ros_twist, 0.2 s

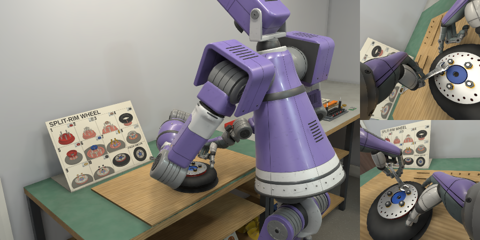R 372 -56 60, 1 65 -76, 100 -1 1, 73, tips 20 -15 121, 15 104 124, 6 43 74, -10 40 66. L 437 56 98, 11 21 -97, -81 59 4, 8, tips 15 -35 124, 23 -57 126, 6 -58 125, -10 -43 55. Base. Camera -591 967 709, 69 -65 -31, -70 -71 -5

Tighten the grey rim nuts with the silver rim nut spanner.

right_twist: {linear: {x: 0.000, y: 0.000, z: 0.000}, angular: {x: 0.00, y: 0.00, z: 0.00}}
right_gripper: {position: 0.058}
right_thumb: {thumb_x: 0.000, thumb_y: 0.000, thumb_z: 0.000}
right_index: {index_x: 0.000, index_y: 0.000, index_z: 0.000}
right_middle: {middle_x: 0.000, middle_y: 0.000, middle_z: 0.000}
right_ring: {ring_x: 0.000, ring_y: 0.000, ring_z: 0.000}
left_twist: {linear: {x: 0.000, y: 0.000, z: 0.000}, angular: {x: 0.00, y: 0.00, z: 0.00}}
left_gripper: {position: 0.000}
left_thumb: {thumb_x: 0.000, thumb_y: 0.000, thumb_z: 0.000}
left_index: {index_x: 0.000, index_y: 0.000, index_z: 0.000}
left_middle: {middle_x: 0.000, middle_y: 0.000, middle_z: 0.000}
left_ring: {ring_x: 0.000, ring_y: 0.000, ring_z: 0.000}
cmd_vel: {linear: {x: 0.000, y: 0.000}, angular: {z: 0.00}}
